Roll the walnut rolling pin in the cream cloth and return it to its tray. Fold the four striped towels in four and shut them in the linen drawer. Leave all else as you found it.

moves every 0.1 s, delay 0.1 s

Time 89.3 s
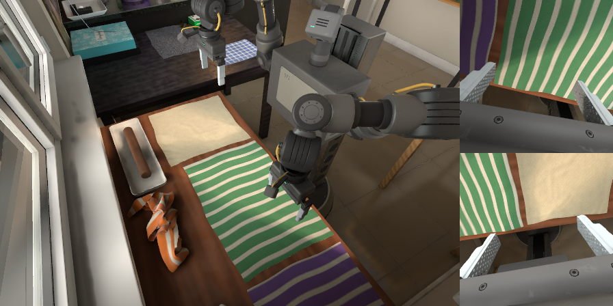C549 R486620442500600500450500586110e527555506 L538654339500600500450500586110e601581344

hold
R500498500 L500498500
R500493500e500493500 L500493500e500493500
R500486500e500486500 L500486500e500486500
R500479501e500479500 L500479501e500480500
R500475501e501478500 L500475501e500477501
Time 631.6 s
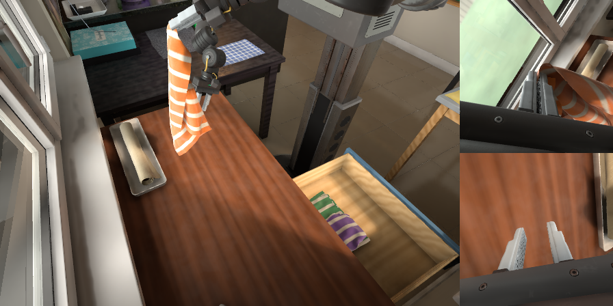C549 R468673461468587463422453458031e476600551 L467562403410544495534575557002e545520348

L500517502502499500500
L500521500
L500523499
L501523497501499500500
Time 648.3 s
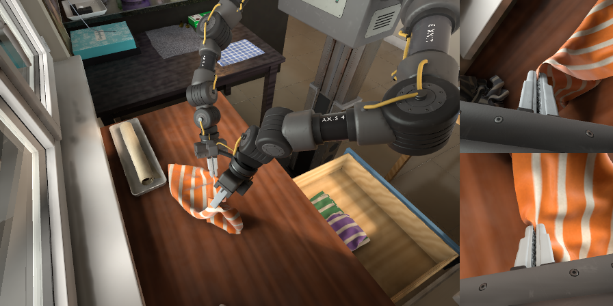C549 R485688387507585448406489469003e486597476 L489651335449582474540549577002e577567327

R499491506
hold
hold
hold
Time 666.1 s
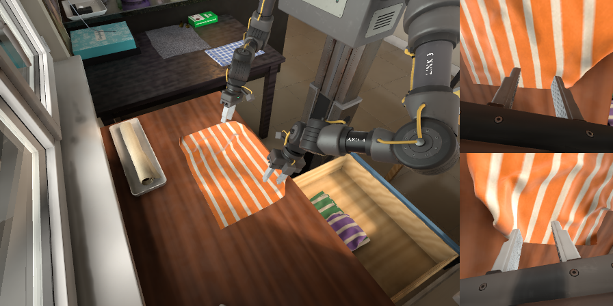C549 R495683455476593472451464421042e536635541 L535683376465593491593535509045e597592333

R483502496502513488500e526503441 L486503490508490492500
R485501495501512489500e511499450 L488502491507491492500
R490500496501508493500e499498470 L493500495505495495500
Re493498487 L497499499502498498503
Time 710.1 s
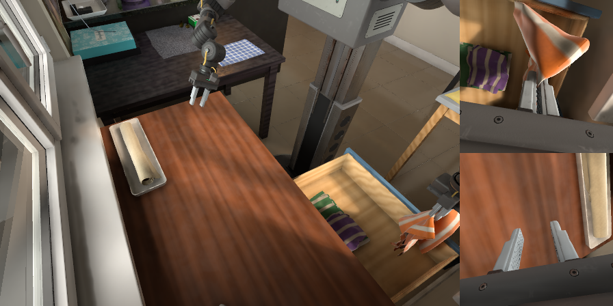C549 R466665460464585461424449459039e481604553 L648669335503600494546494412003e662538332

hold
hold
hold
L500504500498501499500
L500508500
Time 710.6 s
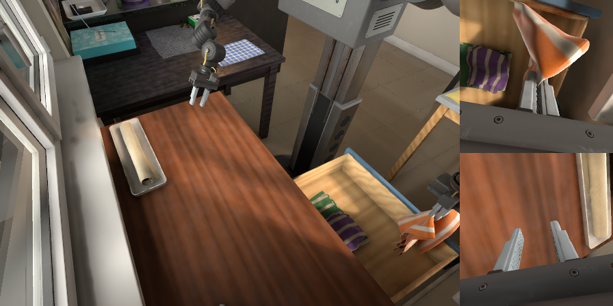C549 R466665460464585461424449459039e481604553 L648669334503600494546494412003e662538332

L500513500498500499500
L501517499497500498500
L501520500497500498500
L500520500496500498500
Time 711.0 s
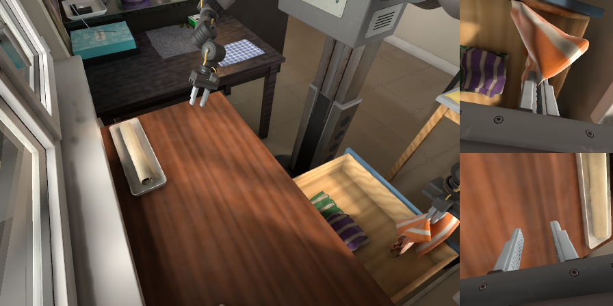C549 R466665460464585461424449459039e481604553 L648675334505599491545490412003e661543331

L498520503496500498500
L495520508496500498500
L492520514495500498500
L491520518495500497500
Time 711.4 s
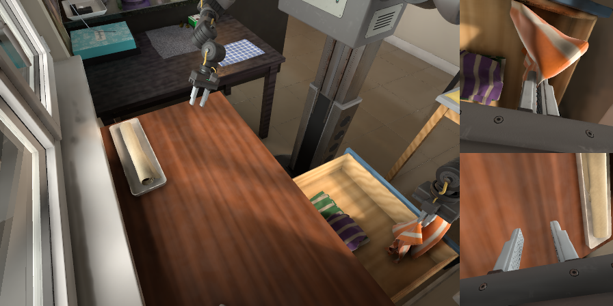C549 R466665460464585461424449459039e481604553 L647683336507599486545484412003e658553330

L490521521495500497500
L488521521495500498500
L488521521496500498500
L489522520496500498500
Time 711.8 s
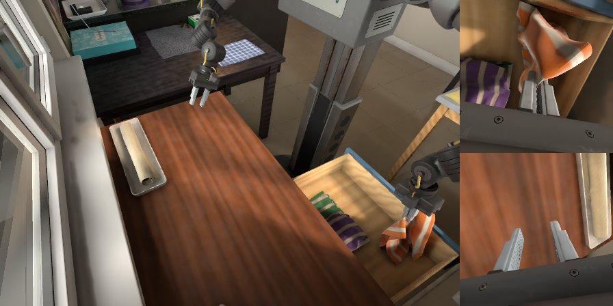C549 R465665460464585461424449459039e481604553 L643692344510597479545477414003e654565330

L489522520496500498500
L489522521495500498500e483535507
L489522521496500497500
L488522521496500498500
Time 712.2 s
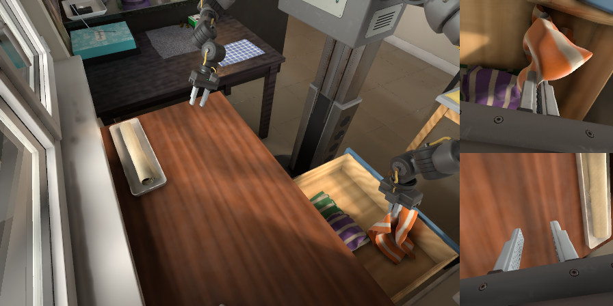C549 R466665460464585461424449459039e481604553 L639701353513596474544471415003e649578332

L489521521496500498500
L489520521496500498500
L489519520496500498500
L489518520496500498500
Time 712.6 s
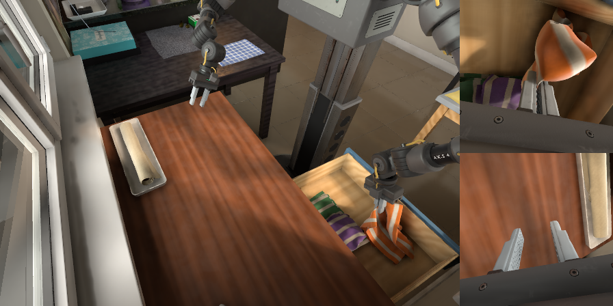C549 R465665460464585461424449459039e481604553 L634708360515594470543466416003e643592337

L489517520497500498500
L489516520497500498500
L490515519497500498500
L491515519497500499500
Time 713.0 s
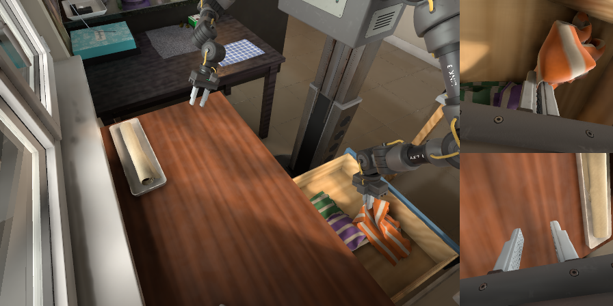C549 R465665460464585461424449459039e481604553 L629716369518592465542461418003e638602344

L490514517497500499500
L491513517
L492512516498500499500
L492511515498500499500
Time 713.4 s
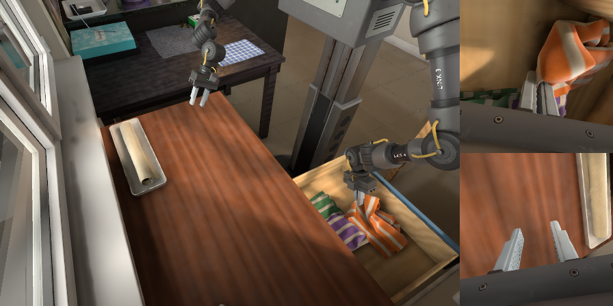C549 R465665460464585461424449459039e481604553 L626722376519591462542458420003e634611351

L492510514498500499500
L493509512498500499500
L495508510
L497505507499501499500
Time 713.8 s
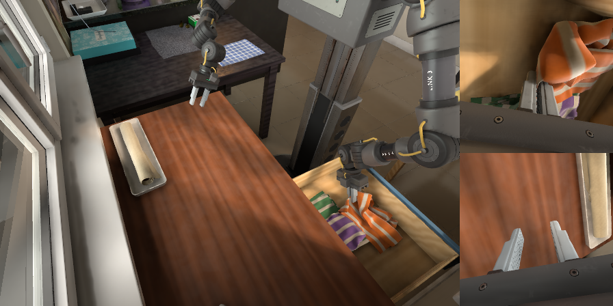C549 R465665460464585461424449459039e481604553 L623726380520589460541455421003e632617357

hold
hold
L500500500
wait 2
L501497497
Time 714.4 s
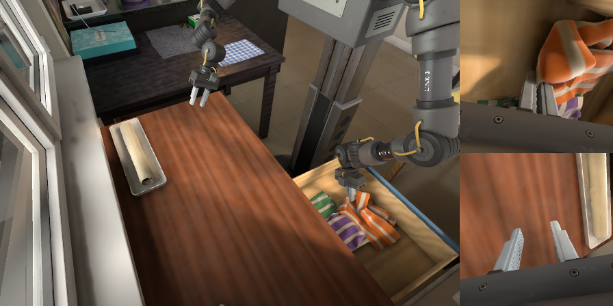C549 R466665460464585461424449459039e481604553 L622727382521589459540454421003e631619359

L503492494
L506485488501499501500
L509480483
L511476479
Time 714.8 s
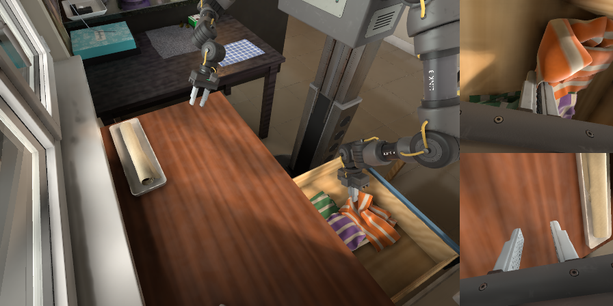C549 R465665460464585461424449459039e481604553 L624723379520589460541455421003e632616356

L512474477501500500500
L512472476
L512472476501500501500
L512473477501500501500
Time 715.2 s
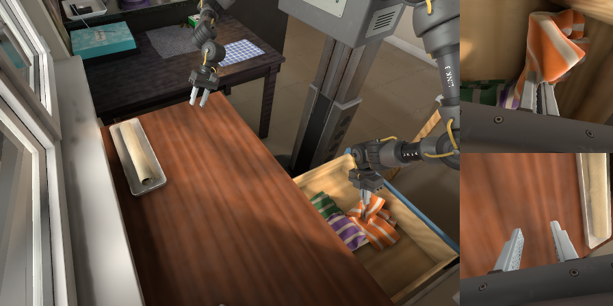C549 R465665460464585461424449459039e481604553 L628712370520590461541457420003e638605346

L512473477501500501500
L512473477501500501500
L513472477502500500500
L513471475
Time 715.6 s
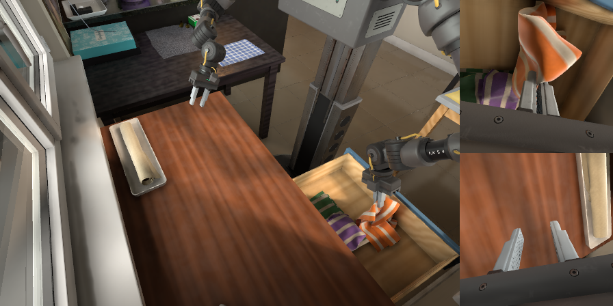C549 R465665460464585461424449459039e481604553 L633701361519591463542459419003e642593338

L513470475501500501500
L513470475501500501500
L513471475501500501500
L513471475501500501500
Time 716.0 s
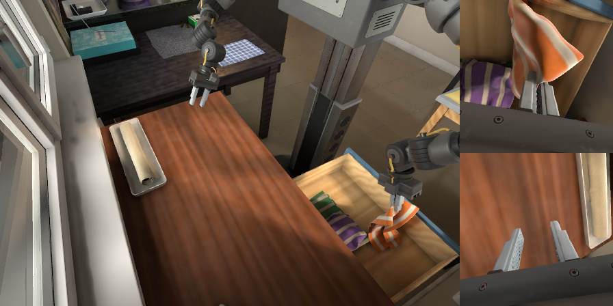C549 R466665460464585461424449459039e481604553 L638689351518592465542461418003e649577332

L513470475
L512469476
L512470477
L512468476500500499500
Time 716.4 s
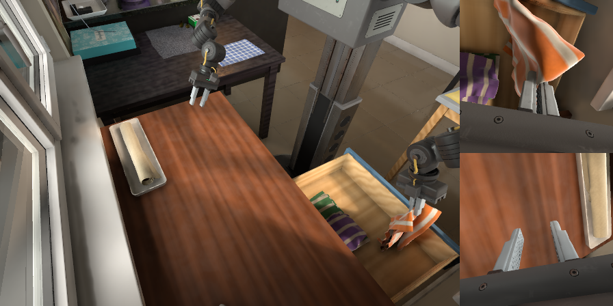C549 R466665459464585461424449459039e481604553 L643679342517592466543462418003e655560330

L512467477499500499500
L512466476
L512467477
L512469476499500499500
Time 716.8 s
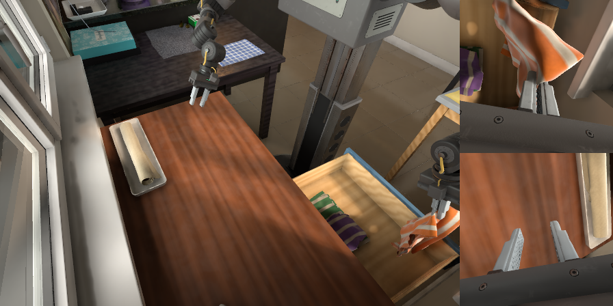C549 R465665459464585461424449459039e481604553 L648666333518592465542461418003e661544330

L512474477
L511479477
L511484477498500500500
L512489475497500499500
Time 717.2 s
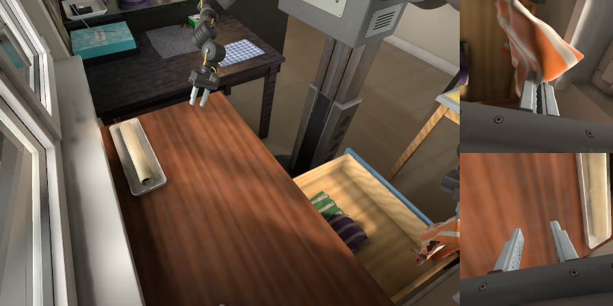C549 R466665460464585461424449459039e481604553 L653654322519592464542460419003e664531333

L514493474497500498500
L515495472497500498500
L515496472496500498500
L513496474495500498500
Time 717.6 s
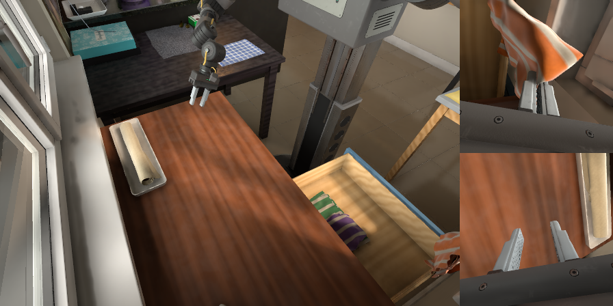C549 R466665460464585461424449459039e481604553 L659651311520590461541456420003e665527335

L512497477496500498500
L509497483496500498500
L507498488
L503499494498500499500
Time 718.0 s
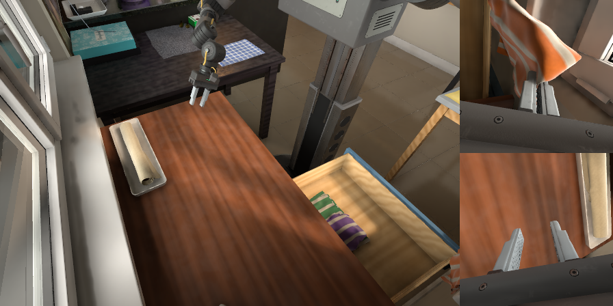C549 R466665459464585461424449459039e481604553 L663650303523587456540450423003e665527335

hold
hold
L500500501
hold
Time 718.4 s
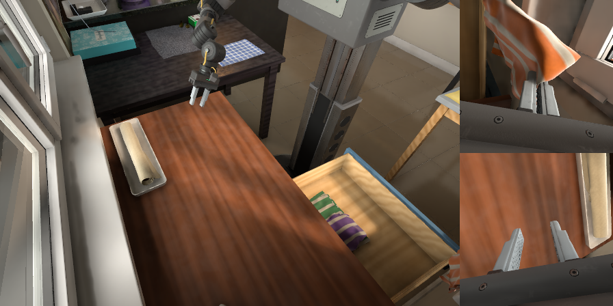C549 R466665460464585461424449459039e481604553 L663650302523586455540450423003e665527334

hold
hold
hold
hold
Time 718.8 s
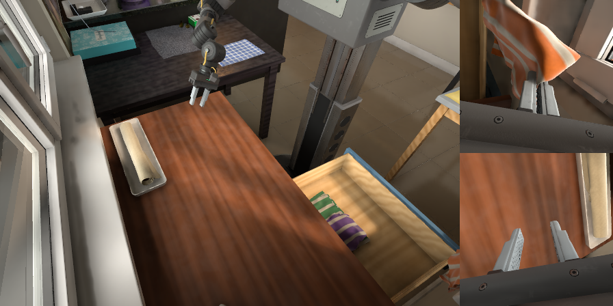C549 R466665460464585461424449459039e481604553 L664650302523586455540450423003e665527334

hold
hold
hold
hold
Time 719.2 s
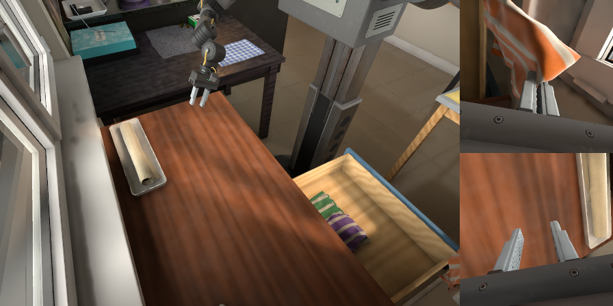C549 R466665460464585461424449459039e481604553 L664650302523586455540450423003e665527334

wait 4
L501500498499500499500
L501500495498500499500
L502501491497500499500
L502502489497500498500
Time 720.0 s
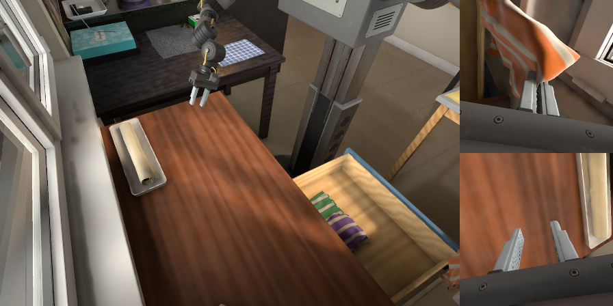C549 R466665460464585461424449459039e481604553 L664650301524586454539448424003e665527334

L503503490497500498500
L502504492497500498500
L501506496497500499500
L500509498
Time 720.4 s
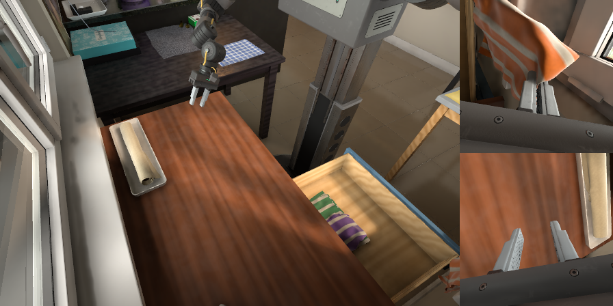C549 R466665459464585461424449459039e481604553 L665652297526583451538444426003e664530333

L500512500
L500516500499500499500
L500519500
L500521500
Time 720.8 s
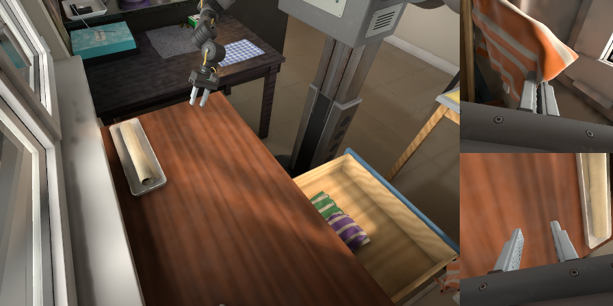C549 R466665460464585461424449459039e481604553 L665657297526582449538443427003e663535332

L500523500
L500526501
L499531502
L499535503501500500500
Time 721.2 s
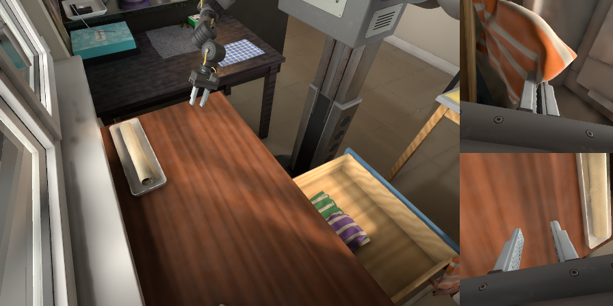C549 R466665460464585461424449459039e481604553 L665666297526582449538443427003e660544330

L498538504501500501500
L499539504
L499542505
L499552504504500501500
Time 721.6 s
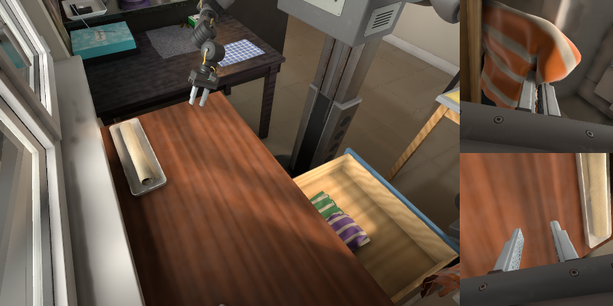C549 R465666461464585461424449460039e481604553 L664678299527581448538441428004e657556330

L502545496503500501500
L500531500503500501500e489524503
L498517505e491518502
L497507506e494511501
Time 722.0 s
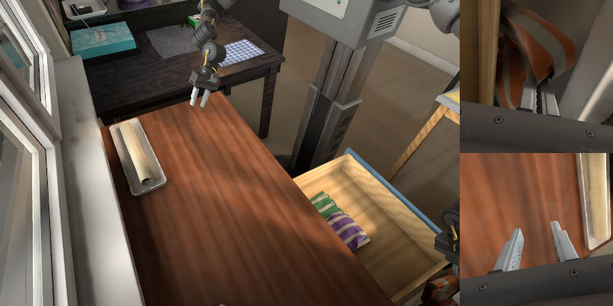C549 R466665458464585462424449459039e481604553 L664697299525584452539446426003e652571331

Re497497499 L499503503500500500500
hold
hold
hold
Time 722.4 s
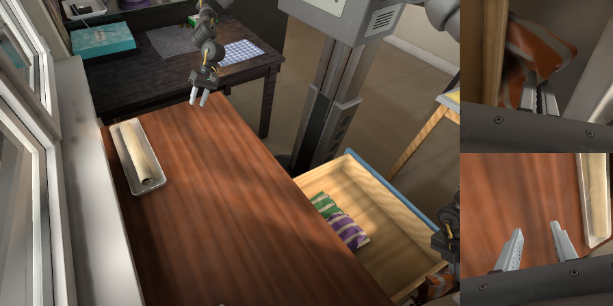C549 R465665460464585461424449460039e480603553 L664698300525584452539446426003e651574331

hold
hold
hold
L500499501
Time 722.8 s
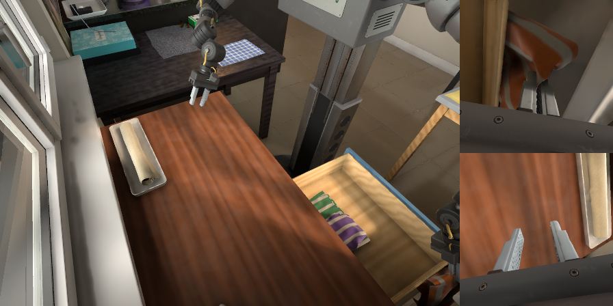C549 R465665460464585461424449459039e480603553 L663698300525584452539445426003e651574331

hold
L500499501
hold
hold
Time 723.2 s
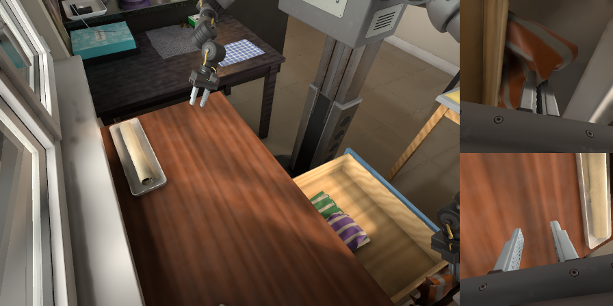C549 R466665459464585461424449459039e480603553 L664698300525584452539446426003e651574331

hold
hold
hold
hold
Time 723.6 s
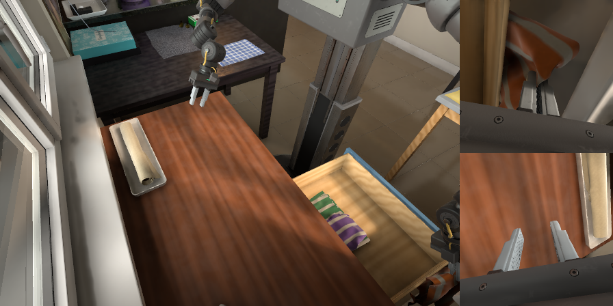C549 R465665460464585461424449459039e480603553 L663697300525584452539446426003e651574331

hold
hold
hold
hold
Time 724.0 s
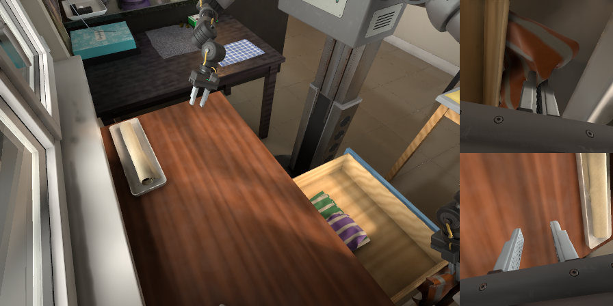C549 R465665460464585461424449459039e480603553 L663697300525584452539446426003e651574331

hold
L500500500
hold
hold
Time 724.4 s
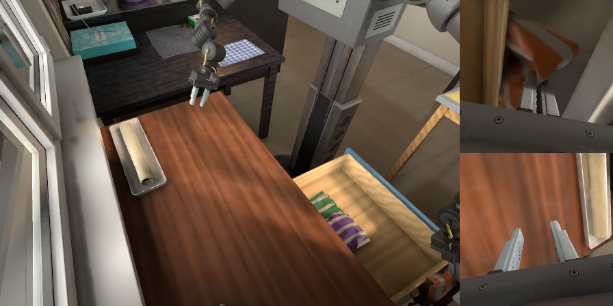C549 R466665459464585461424449459039e480603553 L663697300525584452539446426003e651574331

hold
hold
hold
hold
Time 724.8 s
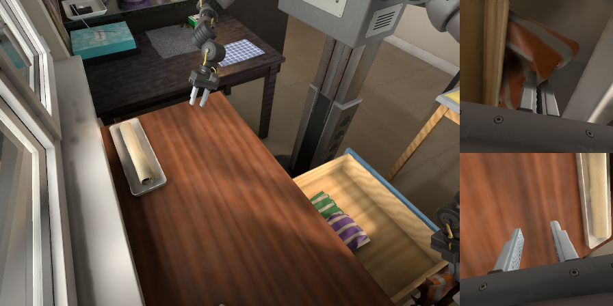C549 R466665460464585461424449459039e480603553 L663697300525584452539446426003e651574331

hold
hold
hold
hold
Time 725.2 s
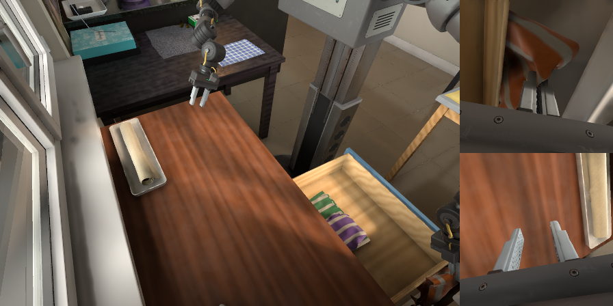C549 R466665460464585461424449459039e480603553 L663697300525584452539446426003e651574331

hold
L499501502499500499500
L497501505498500499500
L495503510497500498500
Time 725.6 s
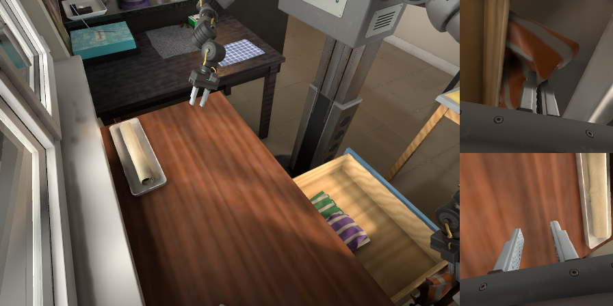C549 R466665460464585461424449459039e480603553 L663698301526583451538445426003e651574331

L493504513496501498500
L491506516495501498500
L491506516495500498500
L491506517496500498500
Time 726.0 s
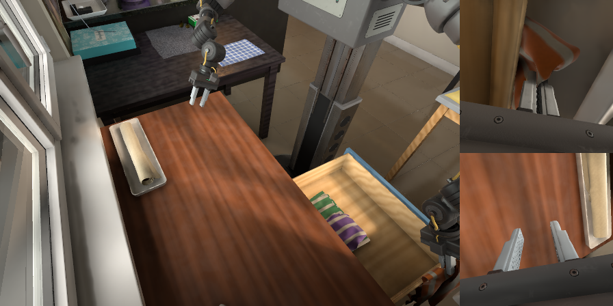C549 R465665460464585461424449459039e480603553 L661699305527580447537440428003e650577332

L491506518496500498500
L491506519496500498500
L490505520496500498500
L488505522497500498500
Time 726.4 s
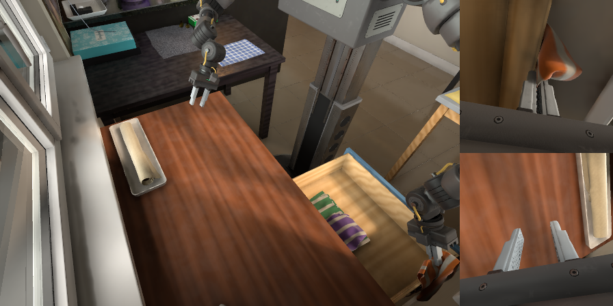C549 R466665459464585461424449459039e480603553 L657702313529576442535435432003e648583334

L487505523497500498500
L487506524497500498500
L488506524497500498500
L489505523497500498500
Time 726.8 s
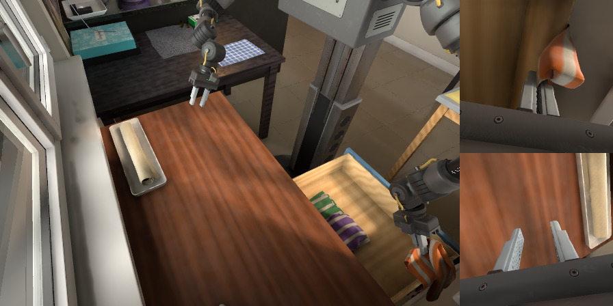C549 R465665460464585461424449459039e480603553 L652704322531573439533431435003e646589336

L490504519497500499500
L492503514498500499500
L495502510498500499500
hold
